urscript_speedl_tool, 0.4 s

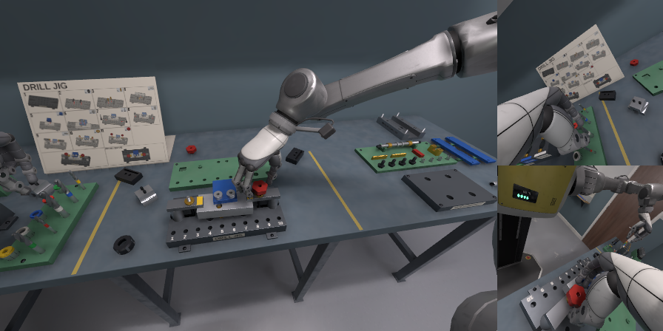R 26 348 322, 0 100 0, -87 0 -50, 47, tips 13 19 134, 26 82 135, 6 82 135, -11 43 70. L -438 272 259, 0 100 0, 38 0 -93, 6, tips 16 -34 134, 17 -67 135, 7 -47 80, -11 -43 71. Base. Head -9 41. Camera 464, 0 66 75, 100 0 0

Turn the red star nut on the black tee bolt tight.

speedl(in_tool([0.002, 0.002, 0.000, -0.01, -0.01, -1.83]), a=5) # right
rq_move(139) # right
set_thumb([0.000, 0.000, 0.000]) # right
set_index([0.000, 0.000, 0.000]) # right
set_middle([0.000, 0.000, 0.000]) # right
set_ring([0.001, 0.000, 0.004]) # right
speedl(in_tool([0.000, 0.000, 0.000, 0.00, 0.00, 0.00]), a=5) # left
rq_move(239) # left
set_thumb([0.000, 0.000, 0.000]) # left
set_index([0.000, 0.000, 0.000]) # left
set_middle([0.000, 0.000, 0.000]) # left
set_ring([0.000, 0.000, 0.000]) # left
set_base([0.000, 0.000, 0.000])
set_head([0.00, 0.00])
